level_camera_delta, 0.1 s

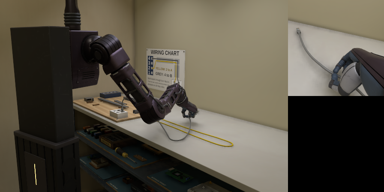R 234 413 1456, -4 94 35, 99 1 11, 0, tips 15 30 90, 16 43 92, 5 38 53, -9 36 47, -18 35 43. Base. Camera 1287, 0 20 98, 100 0 0

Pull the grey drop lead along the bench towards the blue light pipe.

R503500494500500500501t501506497i502493495m500500500r500500501l501499501 B500500500
